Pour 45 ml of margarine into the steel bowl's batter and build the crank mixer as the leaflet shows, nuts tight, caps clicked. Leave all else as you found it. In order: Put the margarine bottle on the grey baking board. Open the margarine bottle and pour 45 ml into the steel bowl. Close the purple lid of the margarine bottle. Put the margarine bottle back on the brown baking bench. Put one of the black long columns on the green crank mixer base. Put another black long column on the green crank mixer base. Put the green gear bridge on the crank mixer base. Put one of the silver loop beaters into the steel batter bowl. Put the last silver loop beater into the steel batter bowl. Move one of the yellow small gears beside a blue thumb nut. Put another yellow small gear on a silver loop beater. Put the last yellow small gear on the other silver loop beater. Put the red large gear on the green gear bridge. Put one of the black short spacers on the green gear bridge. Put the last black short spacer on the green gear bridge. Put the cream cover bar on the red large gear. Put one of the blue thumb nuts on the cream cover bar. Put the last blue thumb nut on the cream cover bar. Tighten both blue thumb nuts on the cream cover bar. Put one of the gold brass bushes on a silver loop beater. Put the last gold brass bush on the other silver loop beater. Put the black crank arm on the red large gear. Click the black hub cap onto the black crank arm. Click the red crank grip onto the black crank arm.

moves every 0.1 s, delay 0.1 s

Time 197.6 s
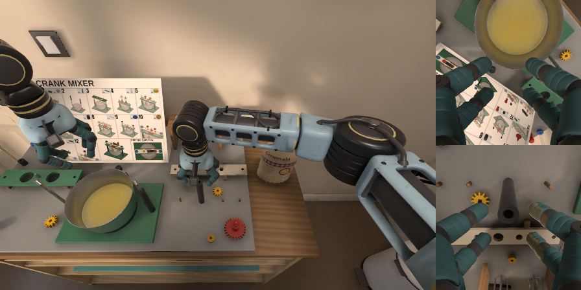C550 R489631327500600500400500499039t518473631i519528631m481528631r481472631e561568301 L420596322501600500423500436033t519525631i519476632m481476631r481524631e378549258 E500550

hold
Rt500512500i500488500m500488500r500513500
Ri500487500
Rt500513500i500487500m500487500r500513500
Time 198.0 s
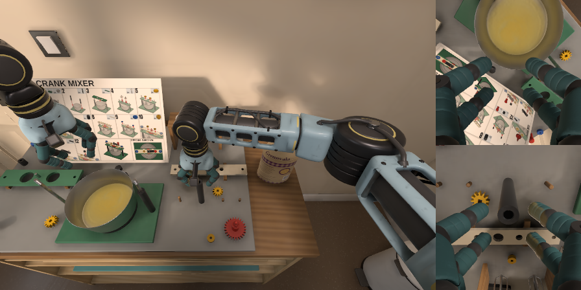C550 R489631327500600500400500499023t518481632i519520632m481520631r481480632e561568301 L420596322501600500423500436033t519525631i519476632m481476631r481524631e379549258 E500550

Rt500504499i500495499m500495499r500505499
Rt500507497i500489496m500489496r500511496
Rt500512494i500480491m500483492r500517491
Rt500515493i500477489m500481490r500519490
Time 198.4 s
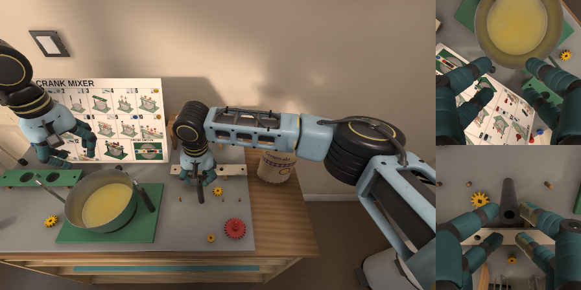C550 R489631327500600500400500499015t518485631i519516631m481508628r481493628e561568301 L420596322501600500423500436033t519525631i519476632m481476631r481524631e379549258 E500550

Rm500487493r500513493
R501492499t500512495i500480491m500491496r500509496
R502478499t500507498i500486495m500498500r500503500
R511468498t500506499i500489496m500500501r500500501
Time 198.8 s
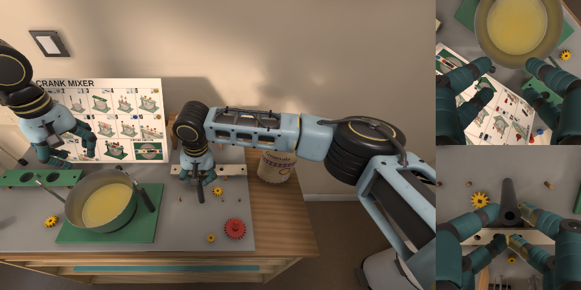C550 R489628327500600500400500499014t518486630i519516631m481507628r481494627e561567301 L420596322501600500423500436033t519525631i519476632m481476631r481524631e379549258 E500550

R527466497m500499500r500501500
R544472496t500508498i500488496m500497499r500503499e542487498
R555477496t500510496i500485494m500495497r500505497e550488494
R560482495t500511495i500483493m500493496r500507496e554490489
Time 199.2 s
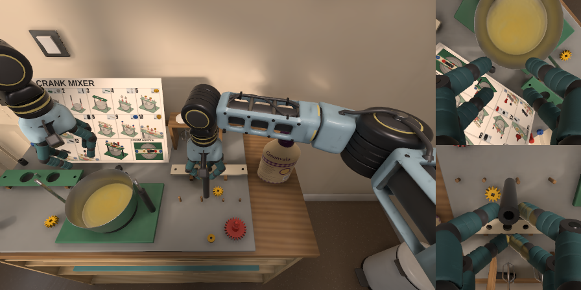C550 R497616328499600501400499499015t518485631i519516631m481507628r481494628e571560303 L416594324501600500423501436033t519525631i519476632m481476631r481524631e375547259 E500550

R561484495t500512495i500481492m500491496r500509496e553490485
R560485494t500513495i500478491m500489495r500510495e551493481
R560485494t500514494i500476489m500487494r500512494e548492478
R561484494
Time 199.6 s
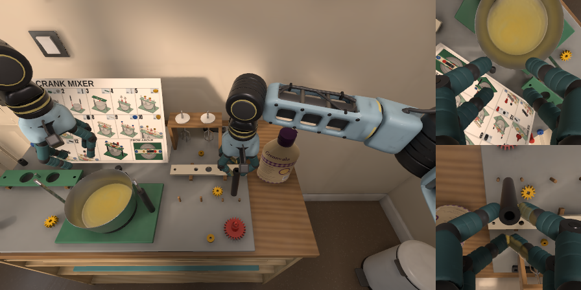C550 R519612324499600501400499499014t518486631i519516631m481506628r481495628e593559294 L420596322501600500423501436033t519525631i519476632m481476631r481524631e378549257 E500550

R562484495499501499500i500477489
R562484495
R561485495
R561485495
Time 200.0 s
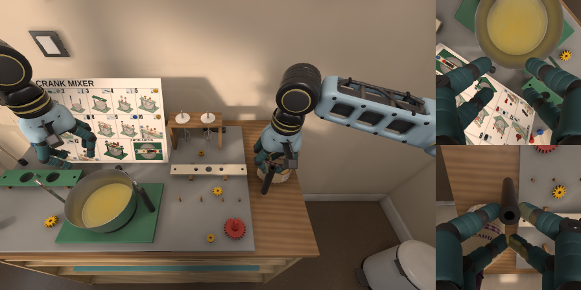C550 R544606323499600501400499500014t518486631i519516631m481506628r481495628e609556282 L420596322501600500423501436033t519525631i519476632m481476631r481524631e378549258 E500550

R561485495
R560485495
R559485494
R553486495
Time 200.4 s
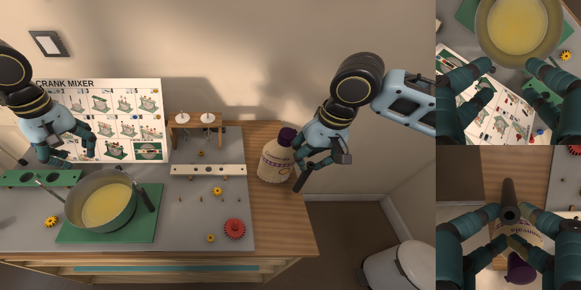C550 R562601321499600501400499500014t518486631i519516631m481506628r481495628e620555268 L420596322501600500423501436033t519525631i519476632m481476631r481524631e378549258 E500550

R544489496
R530492497
R516496498
hold
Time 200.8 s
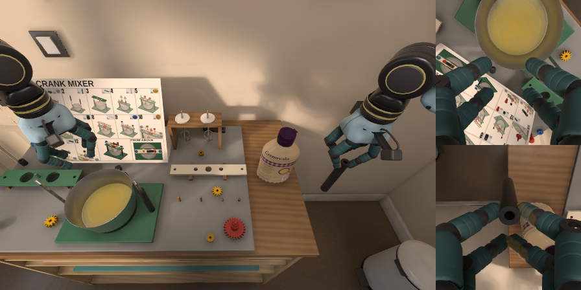C550 R576598320499600500400499500014t518486631i519516631m481506628r481495628e624554261 L420595322501600500423500436033t519525631i519476632m481476631r481524631e378549258 E500550

R501499499
hold
hold
hold
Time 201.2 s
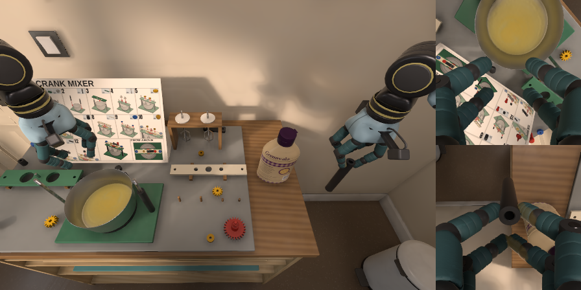C550 R577598320500600500400500500014t518486631i519516631m481506628r481495628e624554260 L420596322501600500423500436033t519525631i519476632m481476631r481524631e378549258 E500550

hold
B500505500
B500514500
B500525500
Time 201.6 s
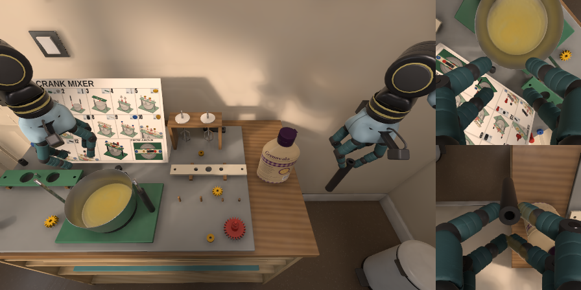C550 R577598320499600500400499500014t518486631i519516631m481506628r481495628e621554260 L419595322500600500423500436033t519525631i519476632m481476631r481524631e375549258 E500550

B500535501
B501543501
B501550501
B500556501
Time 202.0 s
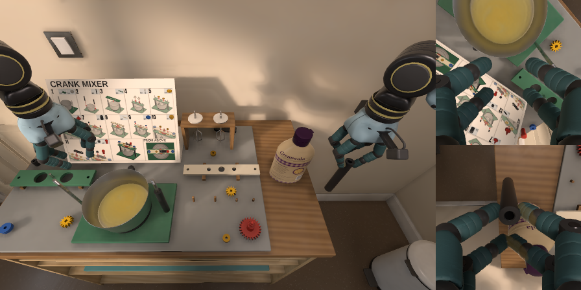C551 R568598320500600500400500501014t518486631i519516631m481506628r481495628e611554260 L411596322500600500423500436033t519525631i519476632m481476631r481524631e366549258 E500550

B500559501
B501561501
B501562502
B500561502
